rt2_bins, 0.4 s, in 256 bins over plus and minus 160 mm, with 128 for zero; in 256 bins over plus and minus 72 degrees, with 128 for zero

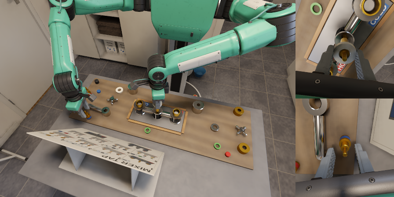R 690 -334 71, 0 -1 -100, 98 18 0, 37. L 583 -5 127, 0 0 -100, -94 -35 1, 39. Base. Camera 993 107 730, -56 -21 -80, -30 95 -4

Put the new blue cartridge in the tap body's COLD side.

0 128 128 111 128 128 127 255 128 128 106 128 128 128 188 128 128 128
